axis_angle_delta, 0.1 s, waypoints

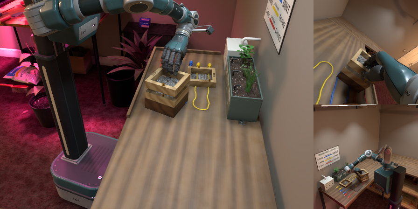R 491 21 126, -2 -36 -93, -2 -93 36, 11, tips 16 41 124, 22 68 128, 4 66 127, -12 72 122, -28 74 109. Base. Camera 765 -879 668, -29 74 -60, 93 37 0

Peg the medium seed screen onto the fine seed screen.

position: 0.0 -0.1 -0.8; rotation: 0.46 -0.21 0.86 0.5; gripper: 0.0; thumb: 0.1 2.4 -1.1; index: -0.1 -1.3 -0.3; middle: 0.0 -1.3 -0.5; ring: 0.0 0.1 0.0; little: 0.0 0.1 0.0
base: 0.0 0.0 0.0
